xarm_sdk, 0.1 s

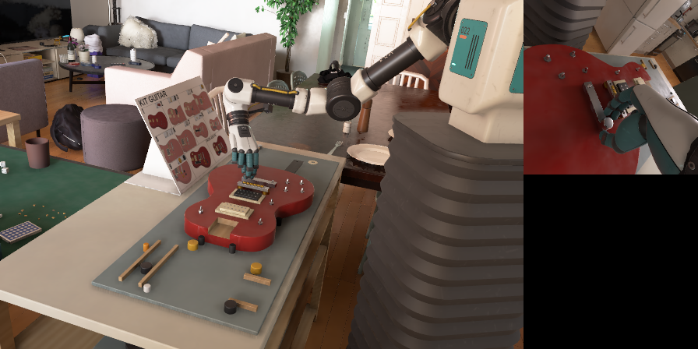R 439 -360 79, 1 1 -100, -19 98 0, 26, tips 15 26 124, 23 68 126, 6 68 125, -10 40 66, -21 39 59. Base. Camera 666 843 604, -20 -90 -40, -98 18 9
arm.set_servo_cartesian([439.3, -359.6, 78.8, 179.8, 0.4, -169.3])
arm.set_gripper_position(234)
arm.move_thumb(14.7, 26.3, 124.3)
arm.move_index(23.4, 67.8, 125.9)
arm.move_middle(5.8, 67.7, 125.2)
arm.move_ring(-9.9, 40.3, 66.2)
arm.move_little(-21.0, 39.5, 59.4)
base.move(0.0, 0.0, 0.0)

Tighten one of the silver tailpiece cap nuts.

arm.set_servo_cartesian([439.4, -360.0, 79.4, 179.8, 0.1, -169.4])
arm.move_thumb(14.5, 25.8, 124.5)
arm.move_middle(5.8, 67.6, 125.2)
arm.move_little(-20.7, 39.4, 59.5)
